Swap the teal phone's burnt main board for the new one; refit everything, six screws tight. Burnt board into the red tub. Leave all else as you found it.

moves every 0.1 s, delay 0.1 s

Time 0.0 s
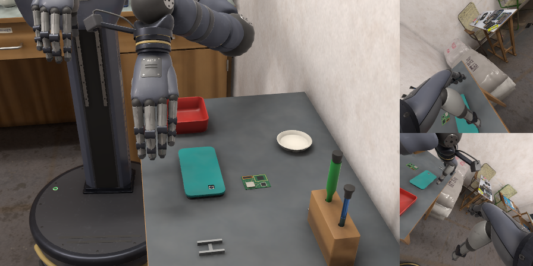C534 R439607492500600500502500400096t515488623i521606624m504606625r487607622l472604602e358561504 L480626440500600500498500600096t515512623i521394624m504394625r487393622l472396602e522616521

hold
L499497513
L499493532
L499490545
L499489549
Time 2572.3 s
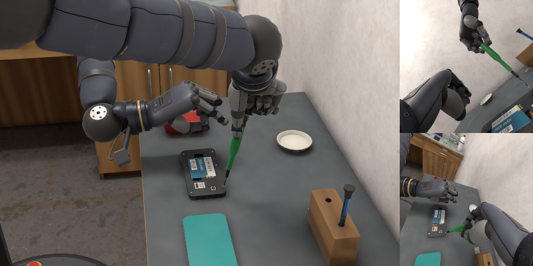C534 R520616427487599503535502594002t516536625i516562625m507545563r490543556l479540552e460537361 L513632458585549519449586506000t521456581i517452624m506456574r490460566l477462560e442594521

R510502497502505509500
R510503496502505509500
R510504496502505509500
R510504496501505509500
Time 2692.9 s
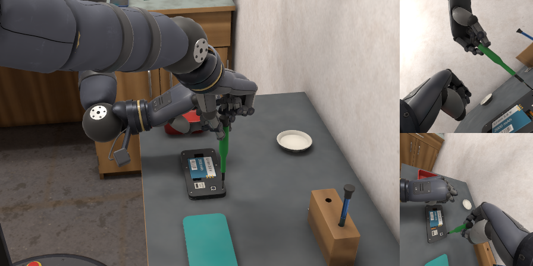C534 R512618429508600499566496575001t513538624i515562625m507545562r490543556l479540552e448541352 L513632458585549519449586506000t521456581i517452624m506456574r490460566l477462560e442594521

R500503499500526500500
R501502499500518500500
R501502499500510500500
hold
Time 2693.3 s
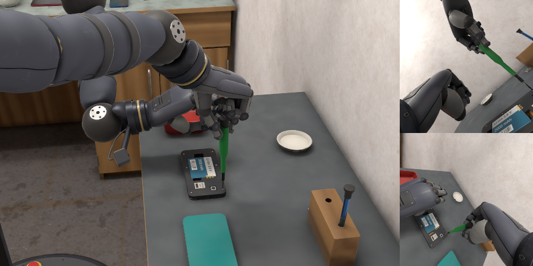C534 R512618429507600498583495555001t513538624i515562625m507545562r490543556l479540552e445547353 L513632458585549519449586506000t521456581i517452624m506456574r490460566l477462560e442594521

hold
R499503500499501500500
R500503500499507500500
R500502500500514500500
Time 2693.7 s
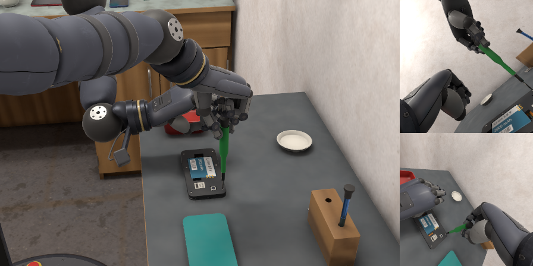C534 R512618429508600497586495551001t513538624i515562625m507545562r490543556l479540552e444549354 L513632458585549519449586506000t521456581i517452624m506456574r490460566l477462560e442594521

R500502501500522501500
R500503501500528501500
R500503501499531500500
R500502501499532500500
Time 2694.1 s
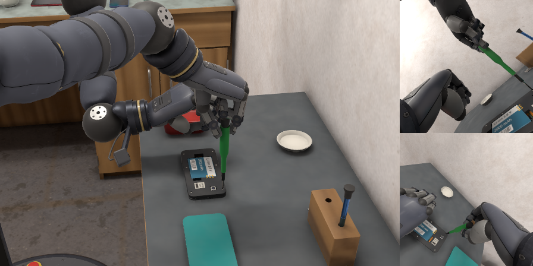C534 R512618429505600495599495516001t513538624i515562625m507545562r490543556l479540552e445557358 L513632458585549519449586506000t521456581i517452624m506456574r490460566l477462560e442594521

R500502501500533500500
R500503500500532500500e511519524
R500503500499526500500
R500502500499519501500
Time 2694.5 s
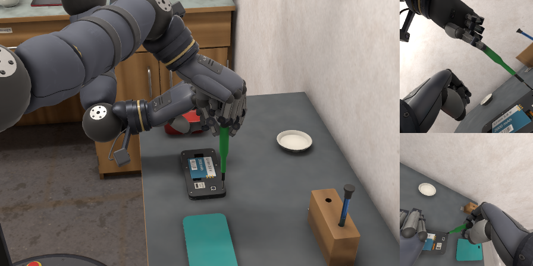C534 R512618430503600493597495476001t513538624i515562625m507545562r490543556l479540552e448563365 L513632458585549519449586506000t521456581i517452624m506456574r490460566l477462560e442594521

R500502500500510501500
hold
R500502499499501500500
hold
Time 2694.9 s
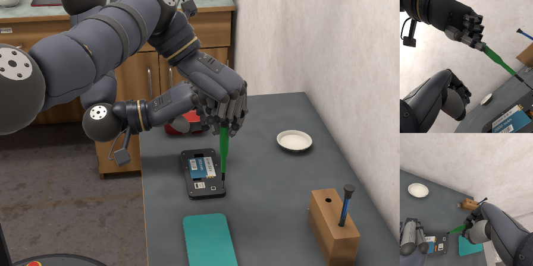C534 R512618430502600493593496465001t513538624i515562625m507545562r490543556l479540552e450566370 L513632458585549519449586506000t521456581i517452624m506456574r490460566l477462560e442594521

hold
R500501499
R500499499
R500497499
R500495500500498500500
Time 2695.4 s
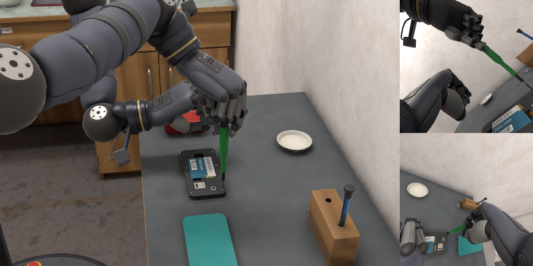C534 R512618430502600492593495464001t514538624i515562625m507545562r490543556l479540552e450566370 L513632458585549519449586506000t521456581i517452624m506456574r490460566l477462560e442594521

R500496500500489500500
R499499500500476500500
R499501499500461500500e487475468
R499501497500450500500
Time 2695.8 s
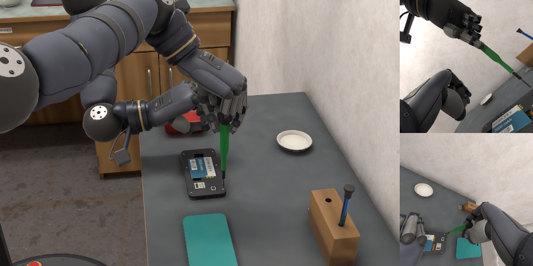C534 R512617430503600492599496488001t514538624i515562625m507545562r490543556l479540552e447560362 L513632458585549519449586506000t521456581i517452624m506456574r490460566l477462560e442594521

R499500497501449501500
R499500498501452501500
R501499499501459500500e504467487
R502498499501467499500e511466493
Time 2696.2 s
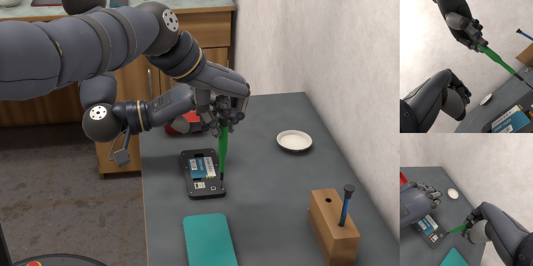C534 R511617429506600496586497550001t514538624i515562625m507545562r490543556l479540552e444550354 L513632458585549519449586506000t521456581i517452624m506456574r490460566l477462560e443594521

R501499499501473500500
R501500498501475500500
R501500498500474500500
R501499499500474500500
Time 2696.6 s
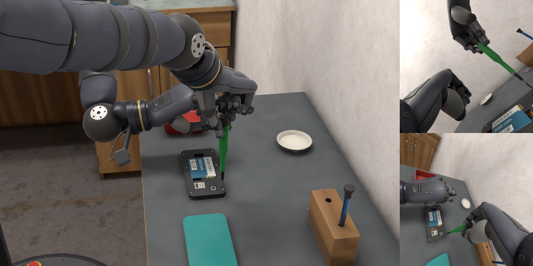C534 R512617428508600500553496585001t514538624i515562625m507545562r490543556l479540552e451536353 L513632458585549519449586506000t521456581i517452624m506456574r490460566l477462560e442594521

R501499500500474500500
R501500501500474500500e508506508
R500500501500472501500
R501500501500463501500
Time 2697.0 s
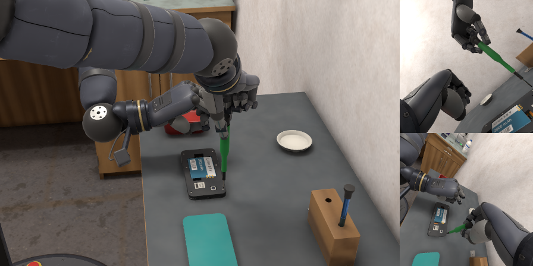C534 R513617428507600502517497598001t514538624i515562625m507545562r490543556l479540552e454538356 L513632458585549519449586506000t521456581i517452624m506456574r490460566l477462560e442594521

R501500500500452500500e525512527
R502499501501445500500
R503499501501443500500e537504545
R502500502500443500500
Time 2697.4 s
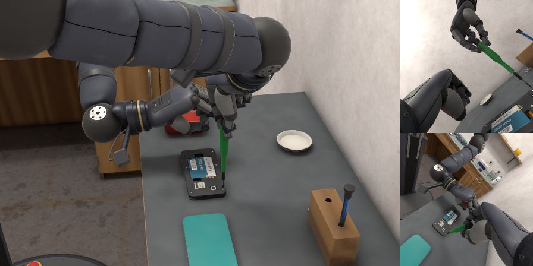C534 R513617428504600507458496591001t514538624i515562625m507545562r490543556l479540552e463541365 L513632458585549519449586506000t521456581i517452624m506456574r490460566l477462560e442594521

R502500502499444500500
R501500502498444500500e528496551
R501499501499444499500
R501499501499452499500
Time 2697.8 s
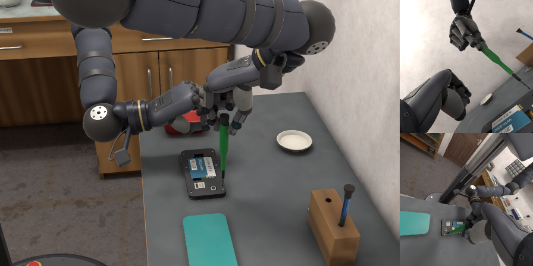C534 R513617429498600509405495531001t514538624i515562625m507545562r490543556l479540552e477542386 L513632458585549519449586506000t521456581i517452624m506456574r490460566l477462560e442594521

R501500500498464500500e510493525
R501501499498479500500
hold
R500502499
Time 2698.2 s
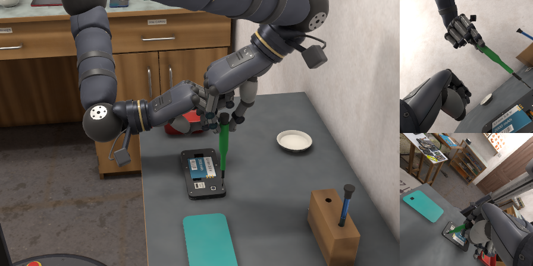C534 R514617430494600506403495477001t514538624i515562625m507545562r490543556l479540552e481539397 L513632458585549519449586506000t521456581i517452624m506456574r490460566l477462560e442594521

R500502500500500499500
hold
hold
hold
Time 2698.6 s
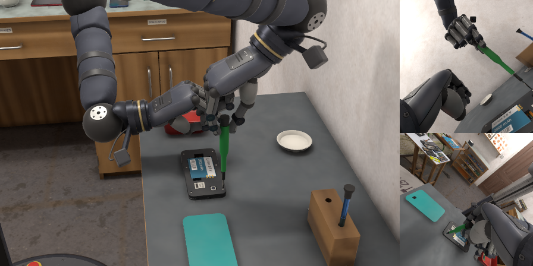C534 R514617429494600505403496476001t514538624i515562625m507545562r490543556l479540552e481539397 L513632458585549519449586506000t521456581i517452624m506456574r490460566l477462560e442594521

R500500500
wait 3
R499500500
hold
R499500500
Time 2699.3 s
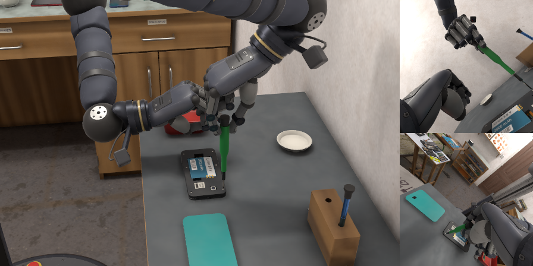C534 R514617429494600505403496476001t514538624i515562625m507545562r490543556l479540552e481539397 L513632458585549519449586506000t521456581i517452624m506456574r490460566l477462560e442594521

hold
hold
R500502500
R500503500
hold
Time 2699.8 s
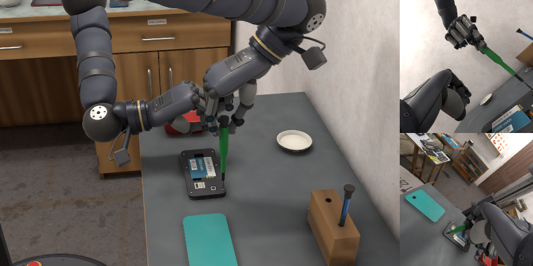C534 R514618429494600505403496476001t514538624i515562625m507545562r490543556l479540552e481540397 L513632458585549519449586506000t521456581i517452624m506456574r490460566l477462560e442594521

hold
R500502500
R500503500
hold
R500503500500501500500
R499503499500506500500
R499503499500513500500
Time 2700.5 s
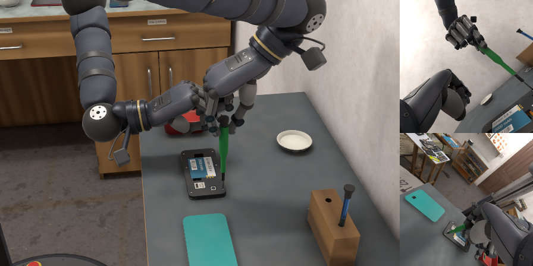C534 R514618429495600505403496478001t514538624i515562625m507545562r490543556l479540552e481540397 L513632458585549519449586506000t521456581i517452624m506456574r490460566l477462560e442594521

R500503498500522500500
R500503498500529500500
R499503499500532500500e491504479
R499503499500532500500
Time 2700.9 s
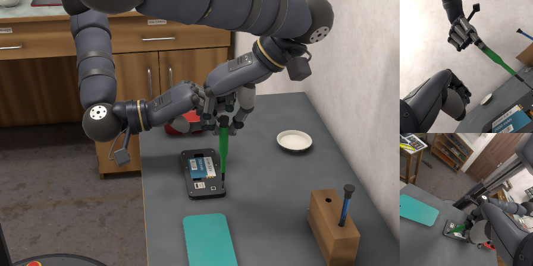C534 R514618429497600507401496512001t513538624i515562625m507545562r490543556l479540552e479542392 L513632458585549519449586506000t521456581i517452624m506456574r490460566l477462560e442594521

R499503499500532500500
R499503499501531500500
R499503499501525500500e488501477
R499503499500518500500
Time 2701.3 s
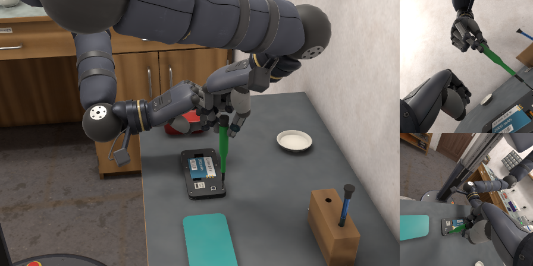C534 R513618429500600508418496557001t513538624i515562625m507545562r490543556l479540552e473543379 L513632458585549519449586506000t521456581i517452624m506456574r490460566l477462560e442594521

R499503499500510500500
hold
R500503500
hold
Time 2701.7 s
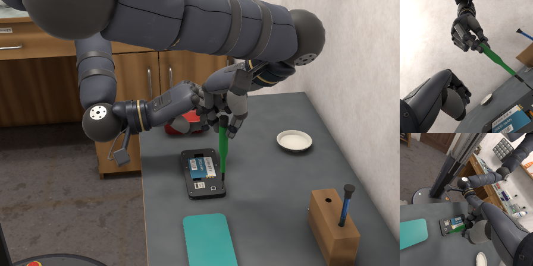C534 R513618429501600508423496564001t513538624i515562625m507545562r490543556l479540552e471542377 L513632458585549519449586506000t521456581i517452624m506456574r490460566l477462560e442594521

R500503500500502500500
R500503499500507500500
R499503499500513501500
R499503499500522500500
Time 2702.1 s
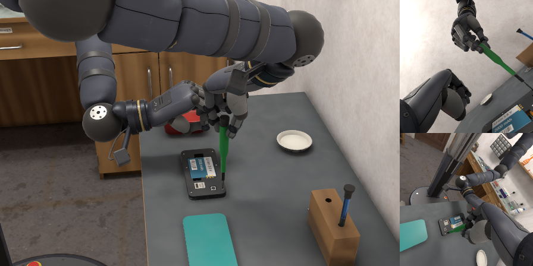C534 R513618429502600508428496569001t513538624i515562625m507545562r490543556l479540552e471543376 L513632458585549519449586506000t521456581i517452624m506456574r490460566l477462560e442594521

R499503499499529500500
R498503498500531500500e480498474
R498503499500532500500
R499503499500532500500
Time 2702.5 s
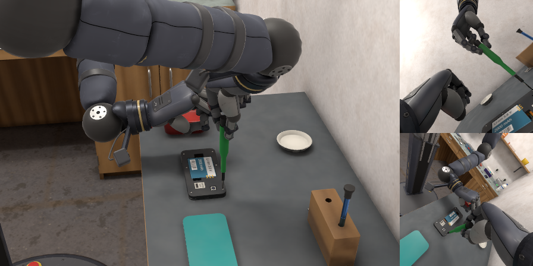C534 R513618428505600506467496594001t513538624i515562625m507545562r490543556l479540552e462542364 L513632458585549519449586506000t521456581i517452624m506456574r490460566l477462560e442594521

R498503500500531500500
R498503500500525500500e485494484
R499503500501518500500
R500503500501510500500
